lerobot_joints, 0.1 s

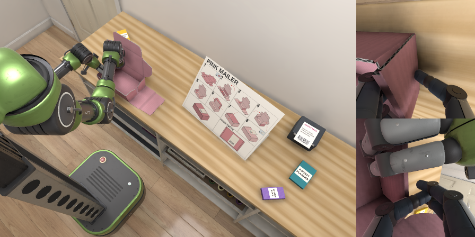R joints -38 23 67 3 -78 -55, 520 229 74, 8 77 -64, -14 64 75, 0, tips 0 14 133, 12 10 148, -12 10 148. L joints 0 -10 104 -23 -75 -85, 474 219 23, 32 -30 -90, 13 95 -27, 5, tips 0 6 142, 12 -17 146, -12 -16 146. Torso joints 728. Base. Camera 57 -640 1117, 36 30 -88, 64 -77 0
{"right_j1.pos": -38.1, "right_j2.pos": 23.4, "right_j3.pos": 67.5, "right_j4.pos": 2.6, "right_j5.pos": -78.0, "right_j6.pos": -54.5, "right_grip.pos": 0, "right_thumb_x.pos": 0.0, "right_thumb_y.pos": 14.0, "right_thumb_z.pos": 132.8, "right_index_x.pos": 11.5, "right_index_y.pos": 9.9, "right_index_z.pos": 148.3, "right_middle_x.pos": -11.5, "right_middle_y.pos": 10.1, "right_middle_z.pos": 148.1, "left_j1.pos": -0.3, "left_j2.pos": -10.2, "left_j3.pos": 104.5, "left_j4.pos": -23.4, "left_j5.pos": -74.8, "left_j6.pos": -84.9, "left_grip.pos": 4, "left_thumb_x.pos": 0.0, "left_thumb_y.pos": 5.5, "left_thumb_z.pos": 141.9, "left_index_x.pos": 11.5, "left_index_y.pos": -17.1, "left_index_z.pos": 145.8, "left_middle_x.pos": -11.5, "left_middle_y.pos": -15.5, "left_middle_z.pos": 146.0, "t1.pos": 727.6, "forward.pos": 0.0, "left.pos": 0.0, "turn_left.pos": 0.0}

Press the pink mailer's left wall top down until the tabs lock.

{"right_j1.pos": -37.6, "right_j2.pos": 23.3, "right_j3.pos": 64.6, "right_j4.pos": 3.6, "right_j5.pos": -75.5, "right_j6.pos": -55.4, "right_grip.pos": 0, "right_thumb_x.pos": 0.0, "right_thumb_y.pos": -4.4, "right_thumb_z.pos": 143.6, "right_index_x.pos": 11.5, "right_index_y.pos": 4.7, "right_index_z.pos": 146.9, "right_middle_x.pos": -11.5, "right_middle_y.pos": 4.7, "right_middle_z.pos": 146.1, "left_j1.pos": -0.5, "left_j2.pos": -10.0, "left_j3.pos": 104.8, "left_j4.pos": -23.3, "left_j5.pos": -75.7, "left_j6.pos": -85.2, "left_grip.pos": 6, "left_thumb_x.pos": 0.0, "left_thumb_y.pos": 7.5, "left_thumb_z.pos": 141.9, "left_index_x.pos": 11.5, "left_index_y.pos": -20.1, "left_index_z.pos": 145.8, "left_middle_x.pos": -11.5, "left_middle_y.pos": -18.5, "left_middle_z.pos": 146.0, "t1.pos": 726.0, "forward.pos": 0.0, "left.pos": 0.0, "turn_left.pos": 0.0}
